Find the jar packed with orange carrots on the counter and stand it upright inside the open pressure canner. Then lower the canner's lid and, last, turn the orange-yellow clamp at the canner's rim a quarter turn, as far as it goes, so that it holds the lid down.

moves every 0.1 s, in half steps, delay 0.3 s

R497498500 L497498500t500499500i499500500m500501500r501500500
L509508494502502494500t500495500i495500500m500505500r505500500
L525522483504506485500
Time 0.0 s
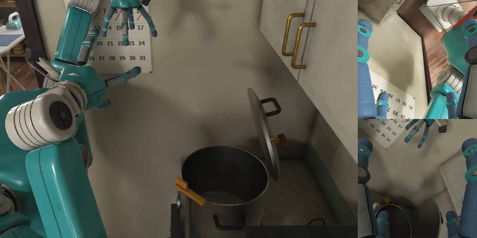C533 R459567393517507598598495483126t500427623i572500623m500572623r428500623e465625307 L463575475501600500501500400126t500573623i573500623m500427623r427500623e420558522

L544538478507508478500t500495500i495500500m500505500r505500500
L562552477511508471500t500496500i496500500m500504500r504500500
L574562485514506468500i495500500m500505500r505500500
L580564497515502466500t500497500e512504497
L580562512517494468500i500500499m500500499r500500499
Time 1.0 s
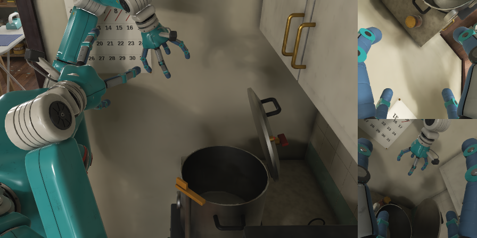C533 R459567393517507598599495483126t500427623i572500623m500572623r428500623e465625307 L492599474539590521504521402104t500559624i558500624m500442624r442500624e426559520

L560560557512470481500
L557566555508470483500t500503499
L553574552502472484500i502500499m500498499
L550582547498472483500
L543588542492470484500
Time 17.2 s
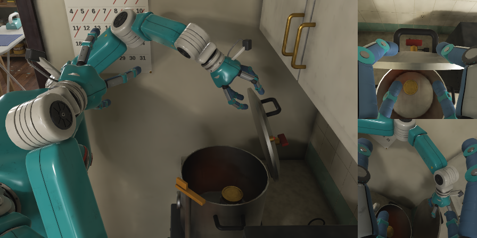C533 R459567393517507598599495483126t500427623i572500623m500572623r428500623e466625307 L547606438574567496547443433065t500539623i539500623m500461623r461500623e460577495

L446526499t500504501i505500501m500495501r495500501
L431532499502502501500
L422542497503500502500t500507501
L421552499504500501500r494500501
L427556498504500501500e484486511
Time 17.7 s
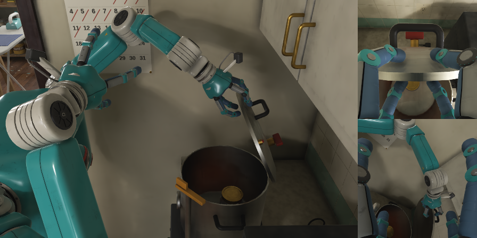C533 R459567393517507598599495483126t500427623i572500623m500572623r428500623e466625307 L537616438574567495546444431052t500534623i532500622m500468622r469500622e458576501

L431562499m500499500r498500500
L437566498503498502500
L443572500
L451574499502498501500m500501500r501500500
L457574498502498501500r502500500
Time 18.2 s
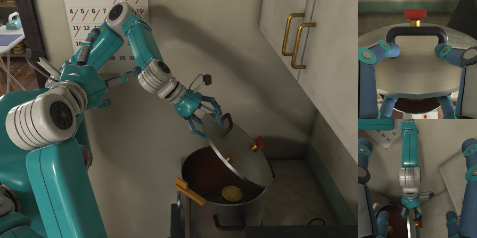C533 R459567393517507598599495484126t500427623i572500623m500572623r428500623e466625307 L518633438573568498547447430061t500537623i537500623m500462623r461500623e455574503

L463572500502498501500m500502500e518516476
L473562500502498501500r503500500
L480550500m500503499
L483546500r504500499
L486542499
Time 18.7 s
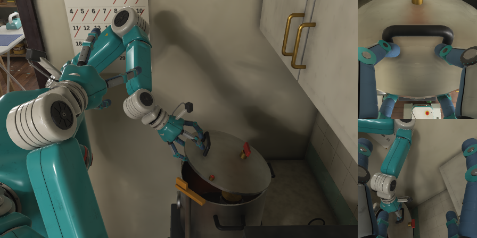C533 R459567393517507598599495483126t500427623i572500623m500572623r428500623e466625307 L509651437573569500549448430062t500537623i537500623m500461623r461500624e459577500

L487538500502498501500m500503500
L490530500
L492516501
L494502501
hold
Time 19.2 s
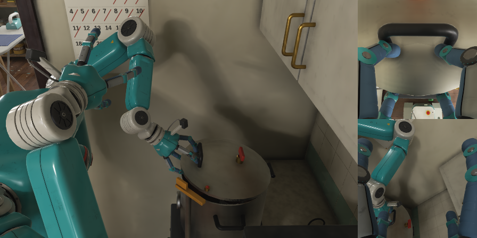C533 R459567393517507598599495483126t500427623i572500623m500572623r428500623e466625307 L505664437572569501550449430060t500537623i536500623m500463623r463500623e464583496

Li501500501
L496496499r502500500
L490498500
L483500500e496494495
L483502500e498494493
L486502499r501500500
L488504499m500501499
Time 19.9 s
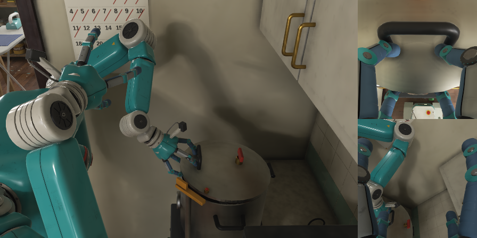C533 R459567393517507598599495483126t500427623i572500623m500572623r428500623e466625307 L504666437572569501550449430060t500537623i537500624m500464623r464500623e465584494

L493506500
L497504500
L497504500
L497504500
L497504500
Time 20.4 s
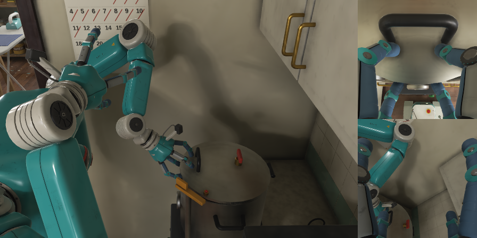C533 R459567393517507598599495483126t500427623i572500623m500572623r428500623e466625307 L502668437572569501550449430060t500537623i537500624m500463623r463500623e466585493

L497504500r502500499
L497504500m500502500
L498504499
L497502500
L492500501
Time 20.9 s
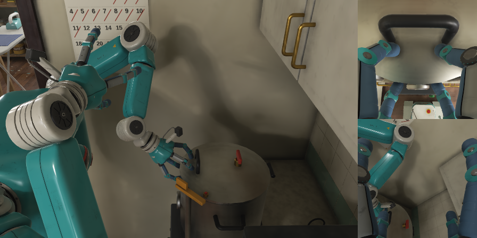C533 R459567393517507598599495483126t500427623i572500623m500572623r428500623e466625307 L501670437572569501550449430060t500537623i537500624m500463623r463500623e467587492

L484498501
L477482498501506506500m500500501r501500500
L475462497503512512500m500499500r499500500
L480450497508518519500e470458530
L488452496509522524500t500498500i497500499m500502499r501500500e469462532
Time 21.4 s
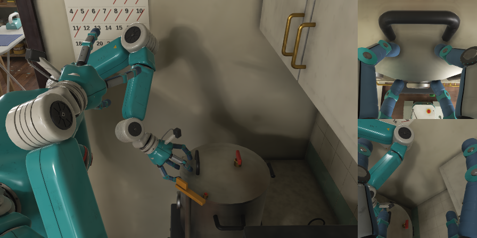C533 R459567393517507598599495483126t500427623i572500623m500572623r428500623e466625307 L500671437572569501550449430059t500537623i537500624m500464623r464500623e467587492

L497454488510524527500t500492498i488500497m500512497r511500498
L502458481510524527500t500498500i497500499m500502500r502500500
L503462472511526526500t500490498i485500496m500514497r514500497
L505468466511526526500t500502501i504500501m500496501r496500501
L507474460510526527500
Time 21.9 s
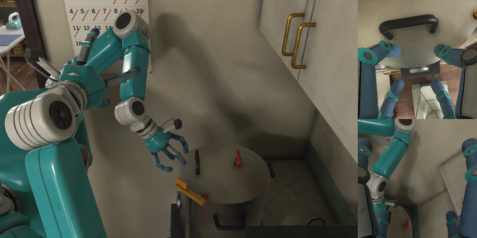C533 R459567393517507598599495483126t500427623i572500623m500572623r428500623e466625307 L496659435556582495544465418051t500533622i532500622m500469622r468500622e460578500

L508476459510526527500m500492502
L511480456510526527500
L512484454511526526500
L513488452511526526500t500501500
L514492451509526524500
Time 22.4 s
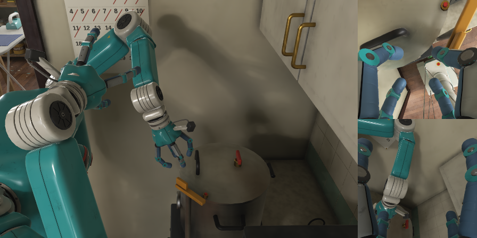C533 R459567393517507598599495483126t500427623i572500623m500572623r428500623e466625307 L498652426533594493530482406053t500533623i533500623m500467623r467500623e463582495

L517502450509526524500
L519510454509524524500
L519514462507518520500
L514512471505514514500
L505506486502508507500
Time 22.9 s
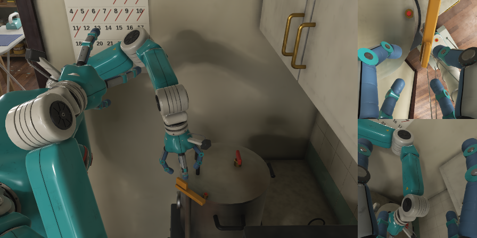C533 R459567393517507598598495483126t500427623i572500623m500572623r428500623e466625307 L502651414511599497512495401055t500534623i534500623m500466623r466500623e468590482

L500500497
hold
hold
hold
hold
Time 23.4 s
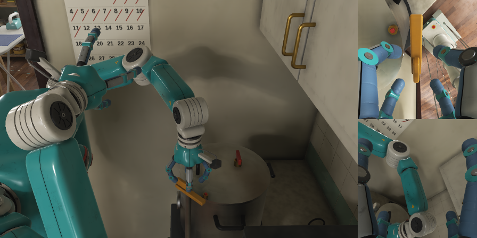C533 R459567393517507598598495483126t500427623i572500623m500572623r428500623e466625307 L504654408499600500501500400055t500534623i534500623m500466623r466500623e470598471

L500514500
L500532500498496499500
L500542500498492499500
L500540500500486500500
L498534499500484500500
L497528500501482498500
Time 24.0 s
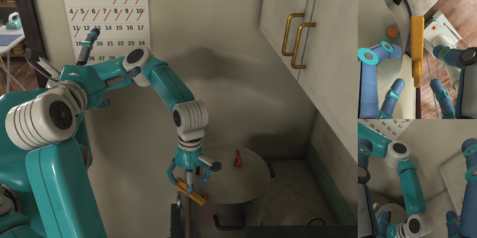C533 R459567393517507598599495483126t500427623i572500623m500572623r428500623e466625307 L505658408500600500502500400055t500534623i534500623m500466623r466500623e471599471

L497514500501468498500e498498496
L498502499500448500500e495490494
L498496499500430500500
L497498500500420500500
L499498502500412500500t500499500
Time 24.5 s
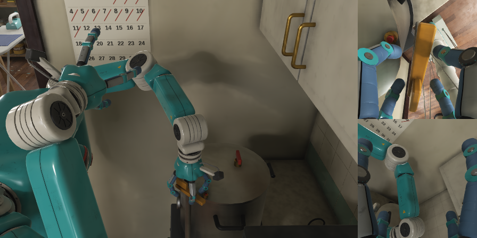C533 R459567393517507598599495483126t500427623i572500623m500572623r428500623e466625307 L505667408500600500520500402055t500534623i534500623m500466623r466500623e472602471

L497498500500404500500
L497498500501402498500m500501499
L498498499501402498500
L498498499500402500500t500498500m500502499
L497496498500406500500m500502500e487482488
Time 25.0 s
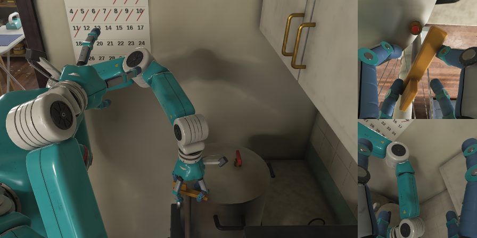C533 R459567393517507598599495483126t500427623i572500623m500572623r428500623e466625307 L505667408500600500580500440057t500535623i534500623m500465623r466500623e470599470

L497496498500418500500
L498498496500430500500m500503500
L498498496500444500500t500498500
L498498496498458499500
L498498496498470499500m500503500
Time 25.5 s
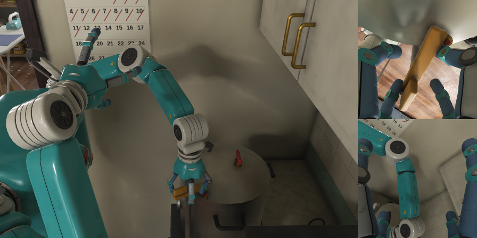C533 R459567393517507598599495483126t500427623i572500623m500572623r428500623e466625307 L505667408500600500598500520057t500535623i534500623m500465623r466500623e467595467

L499498494500478500500t500497500m500503500
L499498494500484500500
Lt500496499m500504500
L501498496t500495499
hold
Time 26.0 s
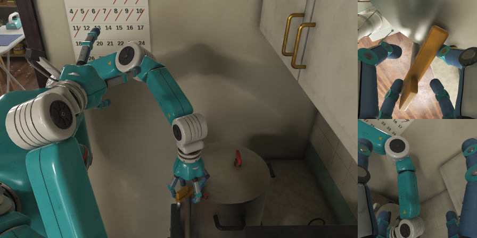C533 R459567394517507598599495483126t500427623i572500623m500572623r428500623e466625307 L505667408500600500590500543058t500536624i534500623m500465623r466500623e466593466

L501498496499490502500m500504499
L501498496500502500500t500494498m500505499
L499498494498516499500
L498498496498528499500
L500494497500532500500t500496499
L500472500500522500500t500500501
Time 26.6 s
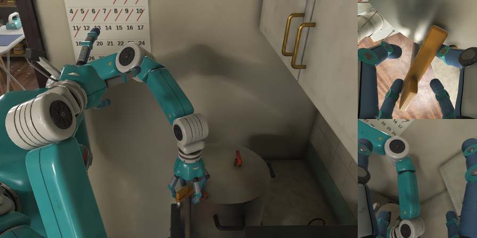C533 R459567393517507598599495483126t500427623i572500623m500572623r428500623e466625307 L505667408500600500592500540057t500535623i534500623m500465624r466500623e467594466

L499448502t500507501i504500500m500498499r496500500
L498422509498502493500t500516501i512500500m500487500r488500500
L498410519495504486500t500523500i520500500m500477500r480500500
L501422533491506478500t500527500i526500500m500471500r474500500
L503442547487508470500t500528500i528500500m500469500r472500500
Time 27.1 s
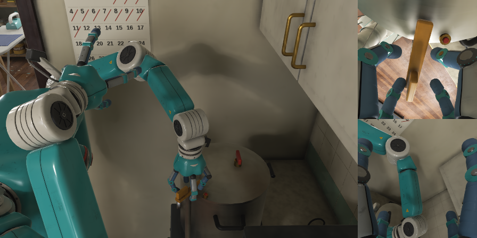C533 R459567393517507598599495483126t500427623i572500623m500572623r428500623e466625307 L505662408500600500598500520050t500532623i535500623m500469623r465500623e467593468

L503456552486508465500t500518501i522500500m500477500r478500500
L503462550486508465500t500509500i513500499e460446575
L501462548487510468500t500504499e458454571
L503462550487510468500
L506464549487508468500
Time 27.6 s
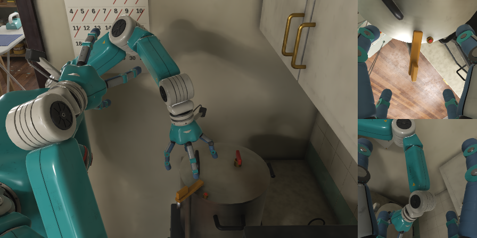C533 R459567393517507598599495484126t500427623i572500623m500572623r428500623e466625307 L507643418525596489596477515126t500570624i571500624m500429623r429500623e457574488

L504466548487508468500t500501500
L501472538489508474500
L501480526493506482500
L500488513497502490500
hold
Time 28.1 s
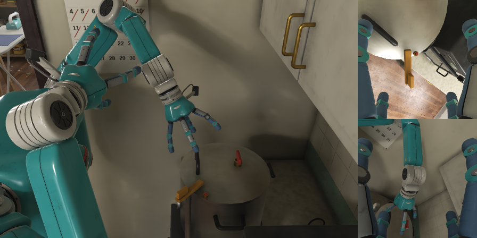C533 R459567393517507598599495484126t500427623i572500623m500572623r428500623e466625307 L509634430548584475588453512126t500573623i573500623m500427623r427500623e448567502

hold
hold
hold
hold
hold
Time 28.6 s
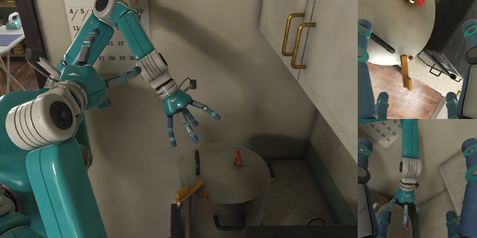C533 R459567393517507598599495483126t500427623i572500623m500572623r428500623e466625307 L509632433554579471584447512126t500573623i573500623m500427623r427500623e445566507

hold
hold
hold
hold
hold
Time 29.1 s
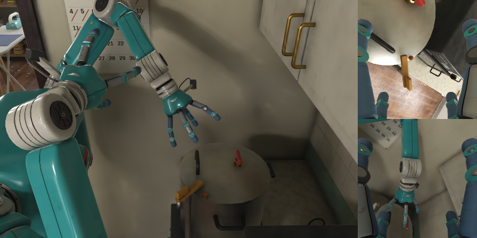C533 R459567393517507598599495483126t500427623i572500623m500572623r428500623e466625307 L509632433554579471584447511126t500573623i573500623m500427623r427500623e445566507

hold
hold
hold
hold
hold
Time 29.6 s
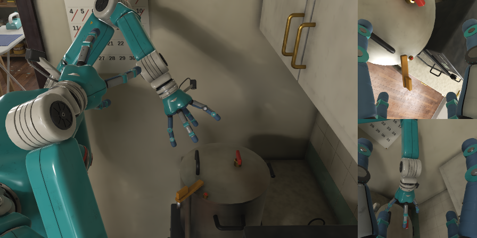C533 R459567393517507598599495483126t500427623i572500623m500572623r428500623e466625307 L509632433554579471584447511126t500573623i573500623m500427623r427500623e445566507

done
